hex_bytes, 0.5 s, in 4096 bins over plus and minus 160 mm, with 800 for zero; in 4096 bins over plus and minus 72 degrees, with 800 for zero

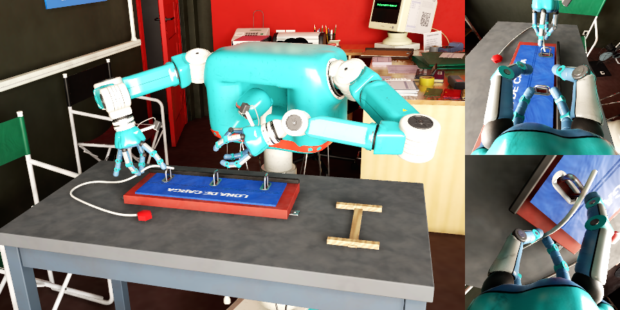R -284 525 1338, 22 97 -8, -36 0 -93, 3, tips 0 -7 122, 79 0 120, 0 9 122, -83 0 119. L -46 461 1284, -90 39 18, -13 -65 75, 44, tips 0 29 123, 29 0 123, 0 -29 123, -28 0 123. Base. Camera 578, -2 34 94, 100 4 0

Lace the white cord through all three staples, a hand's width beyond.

5CC79C6F07E574F8B5FFF8007E280F82B8007ED80083781D7EB8007F7800800800800800800A61800800800800800800800800800800800800800800800
